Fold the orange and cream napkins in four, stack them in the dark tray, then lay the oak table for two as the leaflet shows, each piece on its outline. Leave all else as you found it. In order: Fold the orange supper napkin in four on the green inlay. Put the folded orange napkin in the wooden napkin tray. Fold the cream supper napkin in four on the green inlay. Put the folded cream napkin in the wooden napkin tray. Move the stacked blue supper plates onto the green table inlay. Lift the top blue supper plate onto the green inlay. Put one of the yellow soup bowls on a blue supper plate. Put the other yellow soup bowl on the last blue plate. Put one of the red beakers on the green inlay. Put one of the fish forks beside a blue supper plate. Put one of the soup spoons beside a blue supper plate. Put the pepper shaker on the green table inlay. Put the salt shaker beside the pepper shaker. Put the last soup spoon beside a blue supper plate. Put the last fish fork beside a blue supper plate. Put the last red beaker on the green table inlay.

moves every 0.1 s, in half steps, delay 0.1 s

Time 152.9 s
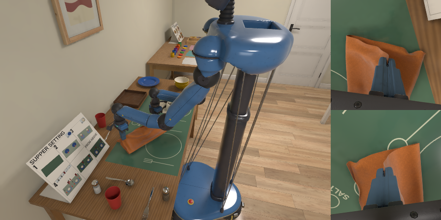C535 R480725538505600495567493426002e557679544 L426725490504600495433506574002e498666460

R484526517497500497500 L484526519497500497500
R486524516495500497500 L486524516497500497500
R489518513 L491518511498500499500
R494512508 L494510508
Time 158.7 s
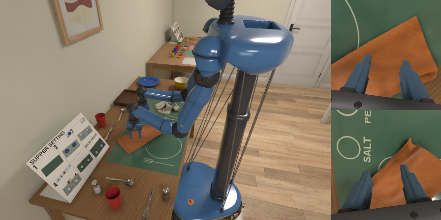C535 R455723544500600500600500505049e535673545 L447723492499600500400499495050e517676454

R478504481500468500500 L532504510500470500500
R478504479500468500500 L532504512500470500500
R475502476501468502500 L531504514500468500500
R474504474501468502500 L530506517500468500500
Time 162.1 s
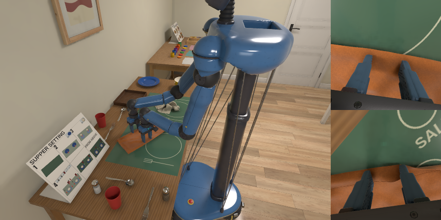C535 R441740528501600500574500567046e517663538 L464740502500600500426500433047e526678452

R502512499
L500504500
R502508499 L498506501
hold
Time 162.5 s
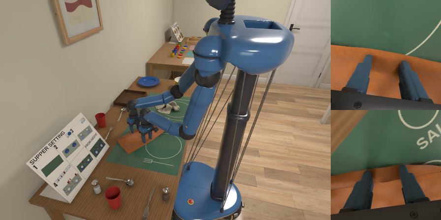C535 R440740528500600500574500567046e517662538 L464740502500600500426500433047e526678452

L498506501
hold
R502508499500500500490 L499506498500500500490
R502508499500500500490 L499508498500500500490
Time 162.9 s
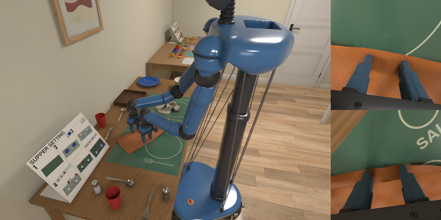C535 R440740528500600500574500567046e517663538 L464740502500600500426500433047e526678453

R502508499500500500490 L500508500500500500490
R500508500500500500490 L500508500500500500490
L499508498500500500490
L499506498500500500490
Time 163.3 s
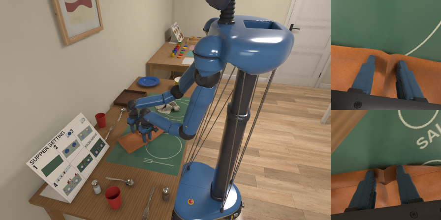C535 R440740528500600500574500567036e517663538 L464740502500600500426500433037e526678452

L499508498500500500490
L499508498500500500503
R502508501500502500503
hold
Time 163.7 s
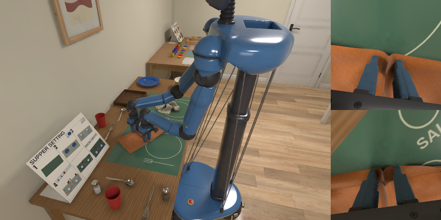C535 R440740528500600500574500567028e517663538 L464740502499600501426500433028e527678452

R500508500500500500490 L499508498498500499490
R500508500502500499490 L500508500498500499490
R502508501502500499490 L500508500500500500490
R502510501500500500490 L500508500500500500490
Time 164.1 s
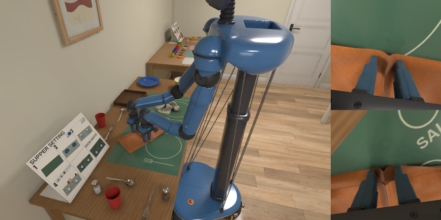C535 R440740528500600500575500566031e517663538 L464740502500600500426500433030e526678453

R502510501500500500490
R502510501500500500493 L499508498500500500492
L499508498
hold
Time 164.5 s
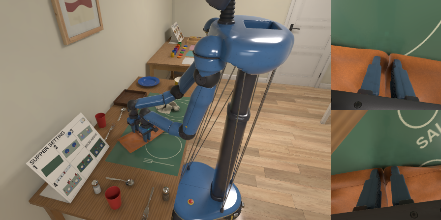C535 R440740528500600500575500566020e517663538 L464740502499600500426500433021e526678453

hold
hold
hold
R500508500
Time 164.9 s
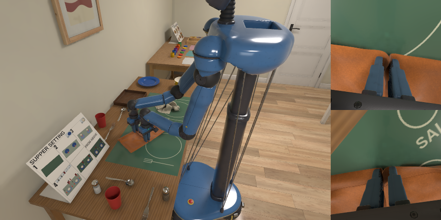C535 R441740528500600500575500566014e517663538 L464740502499600501426500433014e526678452

R500510500499500498493 L499510498499500498493
R500510500500500500493 L499510498499500498493
L501508498500500500493
hold
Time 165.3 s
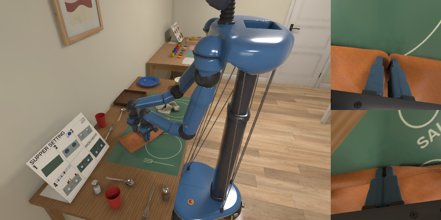C535 R440740528500600499575501566005e517663538 L464740502500600501426500433013e526678453

hold
hold
hold
L500510500
hold
hold
L501508498
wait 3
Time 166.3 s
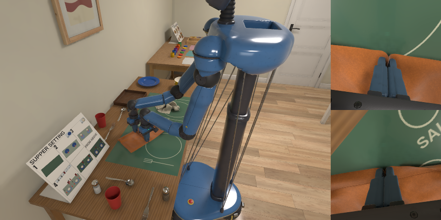C535 R440740528500600499575501566005e517663538 L464740502499600501426500433005e527678452

L500510500
hold
hold
hold
L501508498
hold
hold
hold
L500510500
hold
hold
hold
L501508498
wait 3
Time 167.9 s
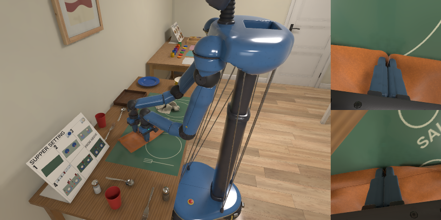C535 R440740528500600499575501566005e517663538 L464740502499600501426500433005e526678452

L500510500
hold
hold
hold
L501508498
hold
hold
hold
L500510500
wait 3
L501508498
hold
R502512501
hold
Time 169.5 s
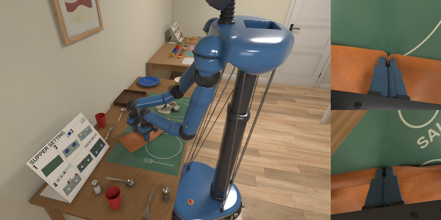C535 R440740528500600499575501566005e517663538 L464740502499600501426500433005e526678452

R503510503 L500510500
hold
hold
hold
hold
L501508498
hold
hold
L502510499
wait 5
R502510501501498498500
R502506501 L499506498498500499500
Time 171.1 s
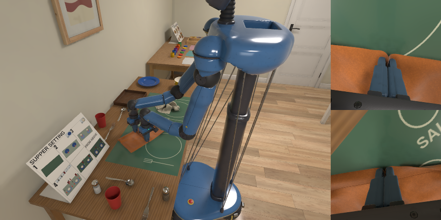C535 R440740528499600499575501566005e518663538 L464740502499600501426500433005e526678452

R503500503 L499500498
R503490503502500499495 L500488500
R501478502502500501500 L500476500500500500495
R500472500 L502470499501500502500
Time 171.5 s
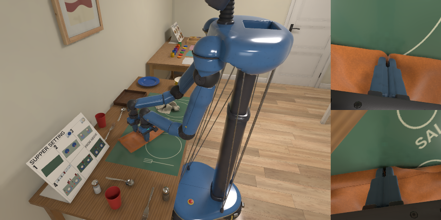C535 R441740529501600500575500567003e518663538 L464740502500600500425500433004e526678453

R502470499501500502500 L501470498
R499470498501500504500 L500470500501500502500
R500470500 L498470501
R500472500501500502500 L500470500501500502500
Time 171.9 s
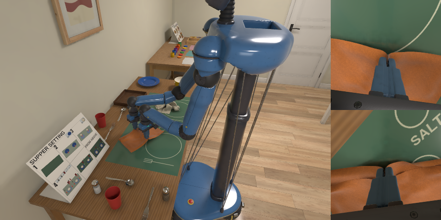C535 R441734529499600501575500567002e520665538 L464733502499600500425499433003e527678452

R500472500 L500470500501500504500
R502470499502500501500 L500470500
R500468500 L500468500501500502500
R500468500501500502500 L500468500
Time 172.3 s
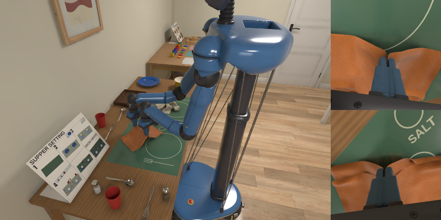C535 R441727529497600501575501567002e522666538 L464727502497600501425498433003e527678452

R500468500 L500470500499500502500
R500470500501498502500 L500472500
R500472500501498504500 L502474499501500502500
R500480500 L502480499
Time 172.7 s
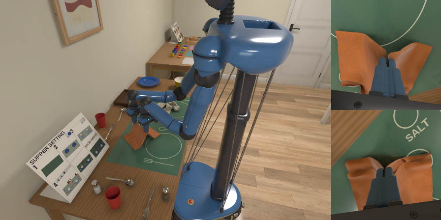C535 R441719528495600502574502567002e522666538 L464719502495600501426496433003e527678452

R500488500 L502488499
R500494500 L500494500
hold
hold
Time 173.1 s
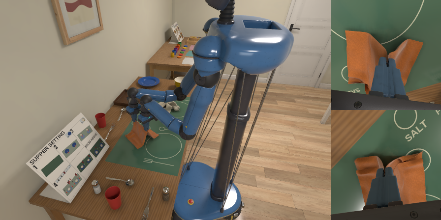C535 R441716528494600503574503567002e523666538 L464716502494600501426496433003e527678453

hold
hold
R500492500501502502500 L500494500501500502500
R500484500501502504500 L500484500502502506500
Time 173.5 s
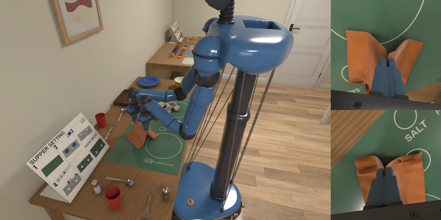C535 R441716529494600503574503567002e523666538 L464716502494600501426496433003e527678453

R501472502500504508500 L498472501502504508500
R501462502501506510500 L498462499503504510500
R501458502501506510500 L498458499503506512500
R501456504503506512500 L496458501501506512500
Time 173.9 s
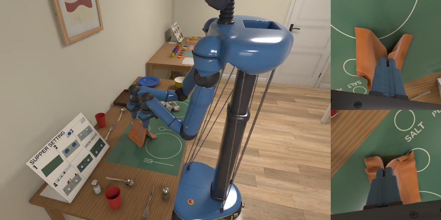C535 R440710529489599503576507565002e525668538 L463710502489599503424493435003e528678452

R501460504503506512500 L494460502501506512500
R501464504501506510500 L494464502503506512500
R501468504499508511500 L496468499501508510500
R503472503499512511500 L496472499499510511500
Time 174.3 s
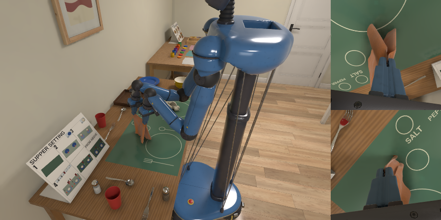C535 R441700530479598505578513561002e527669538 L462700502479598506422487439003e529678452

R503476503497516511500 L494476500496516509500
R504476505494520510500 L492478500494522510500
R505478505494522508500 L490476501494522510500
R505478505494522508500 L490478503494522508500
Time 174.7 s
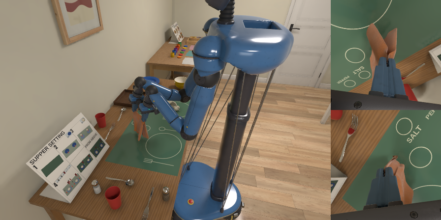C535 R442695531472596506584521549002e530670539 L460695502472596506416479451003e529678452

R506480507492522510500 L488478503492522508500
R508480508492524510500 L486478502492522510500
R508480508494524508500 L486480502492522510500
R508480506494522508500 L486482502492522510500
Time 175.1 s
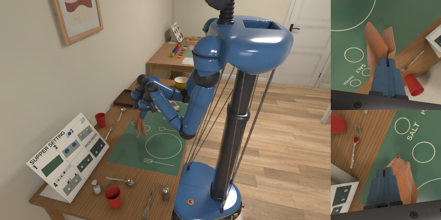C535 R443690532466594506590530532002e533672539 L458690502467594506410470467003e527678453

R508482508492522508500 L482482503494524510500
R511484509492522508500 L480482503494524508500
R511484509494522510500 L480484503492522508500
R511486509494524510500 L478486504492522510500
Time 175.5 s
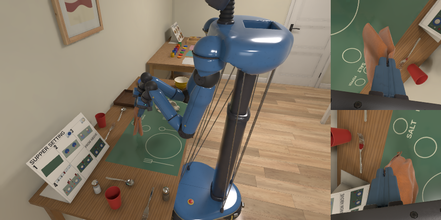C535 R445686534461592507592538514002e535673540 L454686503461592508408463486002e526677455

R511488509492524508500 L479488506492522510500
R511488509492522508500 L478488504494522508500
R513490511494522510500 L476490504494522508500
R514492513494522510500 L474490505492522510500
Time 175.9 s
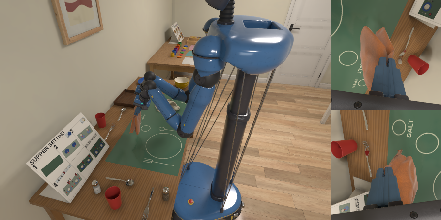C535 R448683536456589509590544496002e539674541 L448684504457590510410456503002e524677456

R514494513494522508500 L475492507492522510500
R513496511494520508500 L477494506494520510500
R510496508495514505500 L483498505496514507500
R507498504497510503500 L488500503497510503500
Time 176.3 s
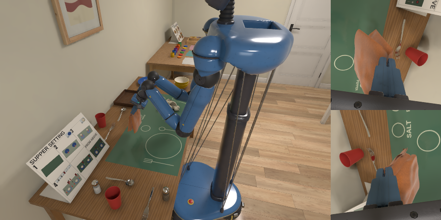C535 R451682539452587512585549480002e544676541 L443682505452587513415450520002e522676456

R503500503
hold
L500498500
R500498500
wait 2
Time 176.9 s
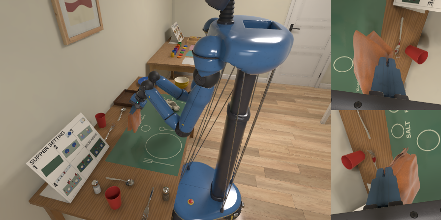C535 R451682539452587513584550477002e545676541 L442682506452587513416450523002e522676457

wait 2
B500497500
B500491500
B501484500
B502476500
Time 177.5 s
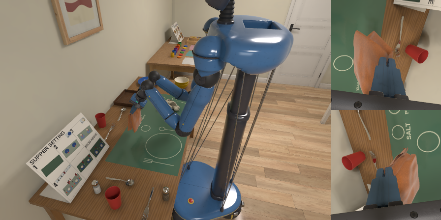C535 R452682541452587513584550477002e545676543 L442682508452587514416450523002e522676458

B502468499
B502461499
B502456500
B503451500
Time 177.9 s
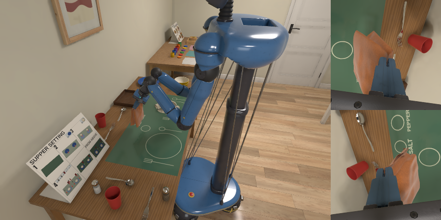C535 R455682557452587513584550477002e548676556 L446682523452587513416450523002e525676472

B503446500
B503443500
B503440499
B504439499
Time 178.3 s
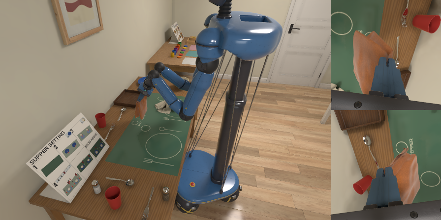C535 R460682581452587513584550477002e553676580 L451682547452587513416450523002e530676495

B504438499
B504438499
B503439500
B503442500
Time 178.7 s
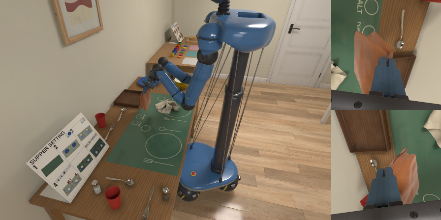C535 R466682609452587513584550477002e559676607 L457682575452587513416450523002e536676522

B503446499
B503450499
L499500496 B502455500
B502461500
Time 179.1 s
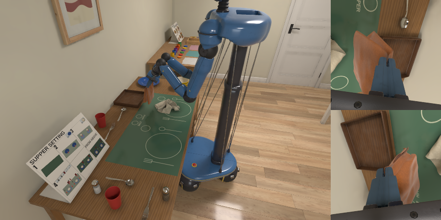C535 R472682632452587513583550476002e565676631 L462682599452587513417450523002e541676546

B502468500
B502475500
B501482500
B500490500
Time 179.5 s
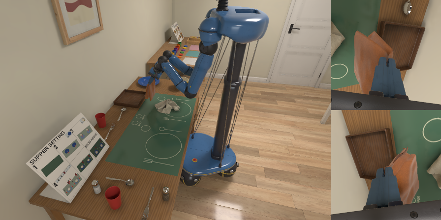C535 R475682646452587513583550476002e568676646 L465682612452587513417450523002e544676561

hold
hold
hold
hold
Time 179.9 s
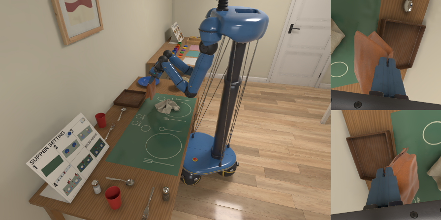C535 R475682646452587513583550477002e569676648 L466682613452587514416450523002e545676563

hold
hold
hold
hold
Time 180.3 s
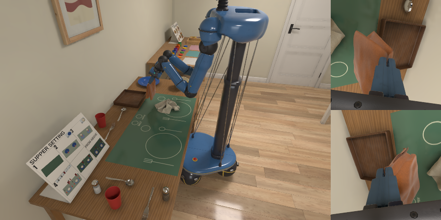C535 R475682647452587513583550476002e569676648 L466682613452587513416450523002e545676563

hold
hold
hold
hold
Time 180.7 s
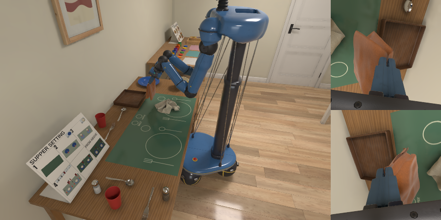C535 R475682646452587513583550477002e569676648 L466682613452587514416450523002e545676563

R496504501 L496504501
R492510500501500502500 L492510500501500502500
R486520502501500504500 L486520502501500504500
R480530504501500504500 L480528504501500504500
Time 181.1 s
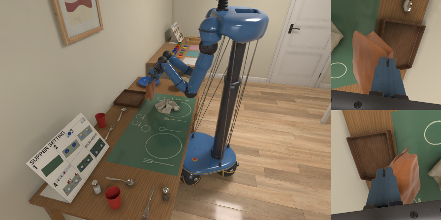C535 R474684647451586514583551477002e569676648 L464684613451586514417449523002e545676563

R477532507501500504500 L476532505501500504500
R477532507502500506500 L476534505502500506500
R476534505502500506500 L476534505502500506500
R476534503502500506500 L476532505502500506500
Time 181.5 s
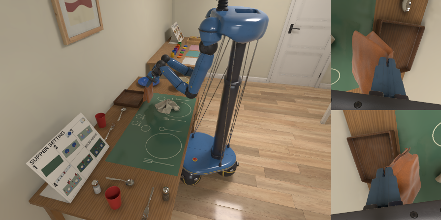C535 R468691648448584515581554477002e570676648 L459691614448584515419446523002e546677562

R476532505502500506500 L476532505502500506500
R478530504502500506500 L478530504502500506500
R484522502 L484522502
R490512503 L492512502501500502500
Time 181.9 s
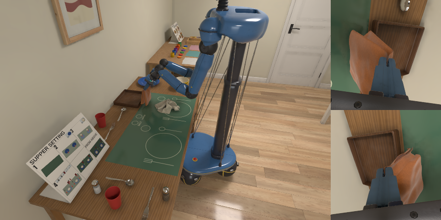C535 R463698649445582516579557478002e570677649 L454699615445582515421443522002e546677561

R496504501 L496504501
hold
hold
R500500500
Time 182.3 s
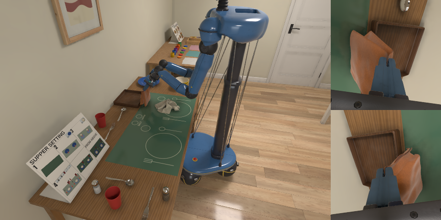C535 R462699649445582516579557478002e570676649 L453700615445582515421443522002e546677561

hold
hold
hold
R500498500e500506500 Le498506501
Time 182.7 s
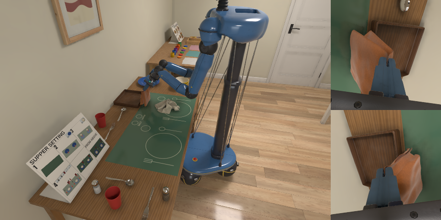C535 R462700649445582516579557478002e570676649 L453700615445582515421443522002e546677561

Re498512501 L500498500e497512503
Re496518499 Le495518504
R500496500e494520500 L500498500e493520506
Re491524498 Le493524506
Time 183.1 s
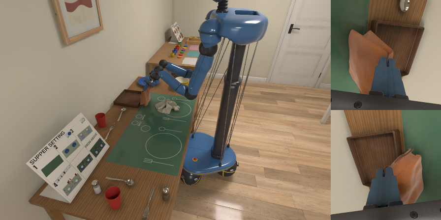C535 R462700649445582516579557478002e569679649 L453700615445582515421443522002e545679562

Re489528499 Le491528507
Re487532499 Le488530510
Re485532498 Le486532510
Re483534499 Le486534510
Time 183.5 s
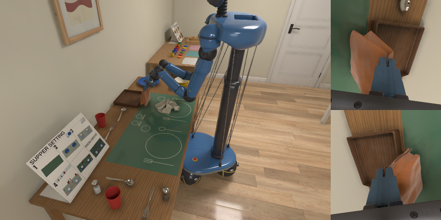C535 R462699649445582516579557478002e567685648 L453699615445582516421443522002e543685563

Re483534499 L500498500e485534513
Re483534499 Le485532513
Re481532499 Le485532513
Re481532497 Le483532513
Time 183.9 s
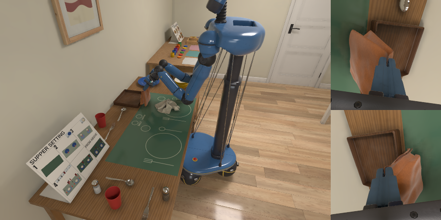C535 R462699649445582516579557478002e563692648 L453699615445582515421443522002e540693566

Re479532498 Le483532513
Re479532498 Le483530513
R500500500e479530498 Le481530514
Re479530498 Le481530514
